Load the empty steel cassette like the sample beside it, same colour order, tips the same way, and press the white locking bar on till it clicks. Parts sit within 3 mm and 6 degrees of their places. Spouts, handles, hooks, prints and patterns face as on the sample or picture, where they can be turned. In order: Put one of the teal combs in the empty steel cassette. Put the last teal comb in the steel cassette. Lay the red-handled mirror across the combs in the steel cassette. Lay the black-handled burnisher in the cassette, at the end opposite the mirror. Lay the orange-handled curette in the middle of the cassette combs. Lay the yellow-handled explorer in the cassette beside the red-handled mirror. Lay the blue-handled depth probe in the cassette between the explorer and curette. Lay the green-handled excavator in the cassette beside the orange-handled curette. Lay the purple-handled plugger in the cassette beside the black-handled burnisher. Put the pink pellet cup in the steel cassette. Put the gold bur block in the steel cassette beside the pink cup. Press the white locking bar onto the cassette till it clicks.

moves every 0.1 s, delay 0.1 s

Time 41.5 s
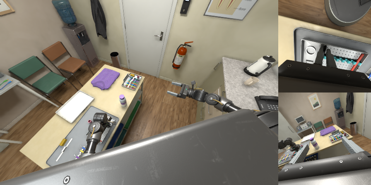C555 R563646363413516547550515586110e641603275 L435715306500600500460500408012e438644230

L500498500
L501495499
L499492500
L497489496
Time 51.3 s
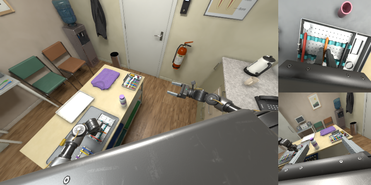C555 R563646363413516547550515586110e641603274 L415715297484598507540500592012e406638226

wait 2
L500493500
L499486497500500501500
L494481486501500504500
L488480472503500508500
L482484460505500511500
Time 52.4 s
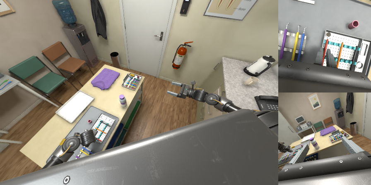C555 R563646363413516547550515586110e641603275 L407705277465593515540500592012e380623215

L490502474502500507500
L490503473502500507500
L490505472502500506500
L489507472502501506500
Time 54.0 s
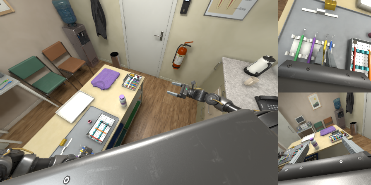C555 R563646363413516547550515586110e640603275 L396712255448582523541500591012e371611244

L500511499
L500508500
L500504500
hold
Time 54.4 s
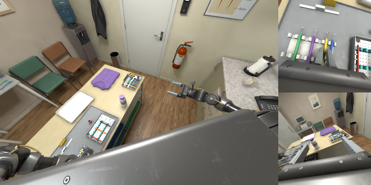C555 R563646363413516547550515586110e641603274 L397715255448582525542499591012e373613245

hold
L500500500500500500488
L500501500
hold
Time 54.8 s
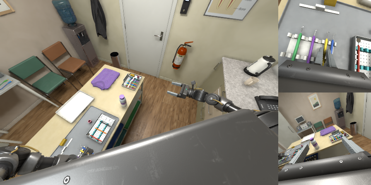C555 R563646363413516547550515586110e641603274 L397715255448582524542499591007e373613245

hold
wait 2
L500498500
L500495500
L499490500
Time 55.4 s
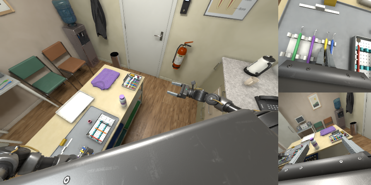C555 R563646363413516547550515586110e640603274 L397715255448582524542499591007e373612245

L500487501
L505485511
L510485522
L515487533
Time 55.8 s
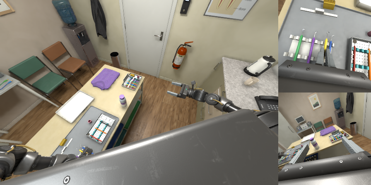C555 R563646363413516547550515586110e641603275 L398709257448582524542499591007e370611244

L518491540500499500500
L519494544
L519498545
L519503543
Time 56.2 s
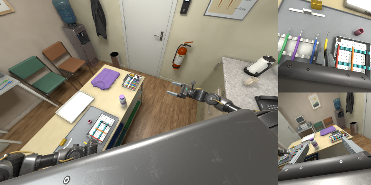C555 R563646363413516547550515586110e641603275 L405706273448582523541500591007e375617238

L516509537
L511511525
L506510514500499500500
L502506505
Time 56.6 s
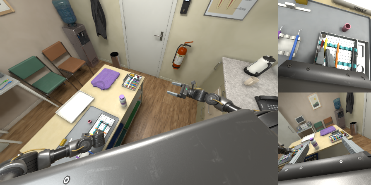C555 R563646363413516547550515586110e640602274 L410709286447582523541500591007e383623240

L501503502
hold
hold
hold
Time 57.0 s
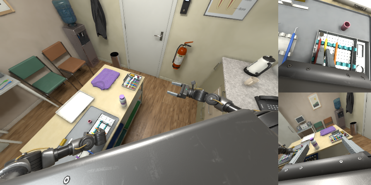C555 R563646363413516547550515586110e641603275 L411711287447582523540500592007e384624240

L500502500
L500504500501500501500
L500506500
L500506500
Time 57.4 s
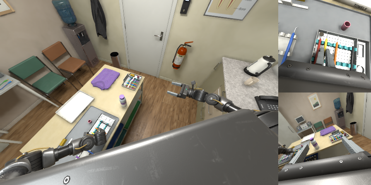C555 R563646363413516547550515586110e641603275 L411712287447581524540500592007e384624242

L500506501
L500505500
L500503500
L500502500500500500510
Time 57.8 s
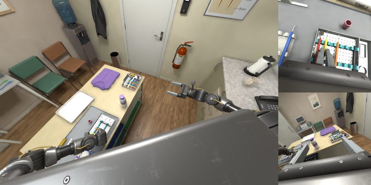C555 R563646363413516547550515586110e641603274 L411714287446581524540500592007e385624242

L500501500500500500505
hold
hold
hold
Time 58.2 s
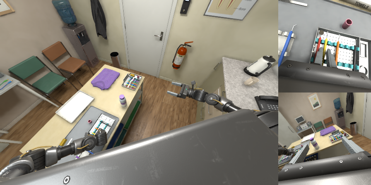C555 R563646363413516547550515586110e640603274 L411714287447581524540500592012e385625242

hold
L500492500
L499485498
L495481488
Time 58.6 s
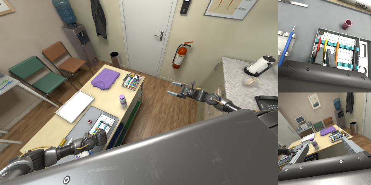C555 R563646363413516547550515586110e640603274 L411711287447581524540500592012e384624241

L489483476
L483489464500501499500
L479496456
L478503453
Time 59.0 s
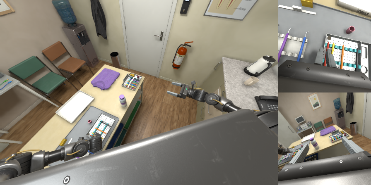C555 R563646363413516547550515586110e640603275 L405707274448582524541499591012e374616239

L480507457
L486509469
L492508482
L497505492
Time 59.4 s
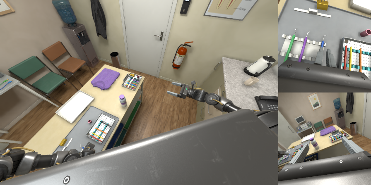C555 R563646363413516547550515586110e641603274 L399710261448582524541499591012e371612243

L499503496
hold
hold
L500500500
hold
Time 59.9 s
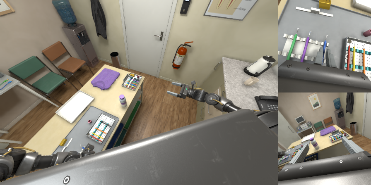C555 R563646363413516547550515586110e641603274 L398711260448582524541499591012e371612243

hold
L500503499499500500500
L501507499499501500500
L501511499
L500511500
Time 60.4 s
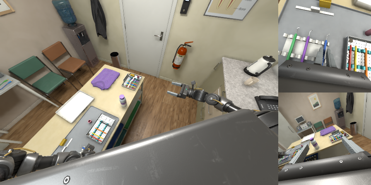C555 R563646363413516547550515586110e641603275 L399713260448582524542500591012e372613243

L500508500
L500505500
hold
hold
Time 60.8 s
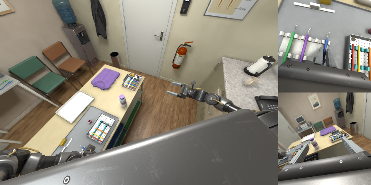C555 R563646363413516547550515586110e641603275 L399716260448582524542500591012e374614243

hold
L500500500500500500488
hold
hold
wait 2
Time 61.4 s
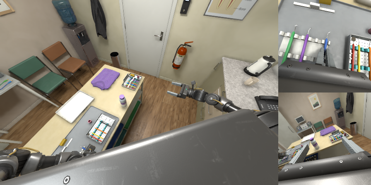C555 R563646363413516547550515586110e641603274 L399716260448582524542500591007e374614243

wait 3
L500492500
L501484502
L504481511
L509483521
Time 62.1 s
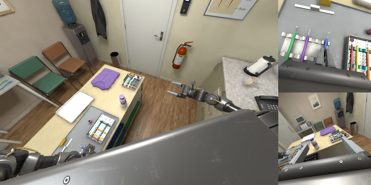C555 R563646363413516547550515586110e641603274 L399712260448582524542500591007e371612242

L514486532500499500500
L518490540
L520494544
L520499545
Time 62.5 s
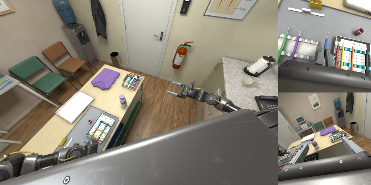C555 R563646363413516547550515586110e641603275 L405707274448582523541501591007e376618237

L519505543500499500500
L516510537
L512511525
L506509514
